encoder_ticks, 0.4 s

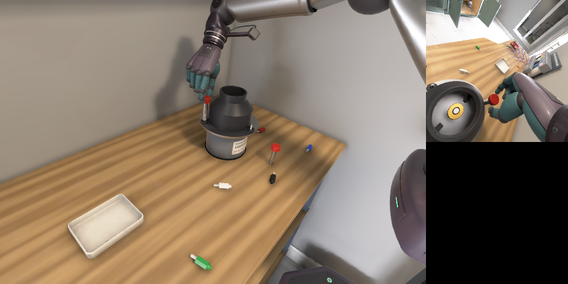R joints 12 57 12 48 25 85 -110, 656 32 197, 1 -1 -100, -18 98 -1, 20, tips 15 22 124, 15 71 125, 7 43 74, -10 40 66, -21 39 59. Torso joints 710. Base. Camera 307 546 483, 42 -70 -58, -82 -56 8
2183,2699,2186,2596,2335,3020,802,20,15,22,124,15,71,125,7,43,74,-10,40,66,-21,39,59,710,0,0,2048

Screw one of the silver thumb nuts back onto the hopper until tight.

2143,2809,2206,2391,2254,3239,658,20,15,23,124,15,71,125,7,43,74,-10,40,66,-21,39,59,710,0,0,2048
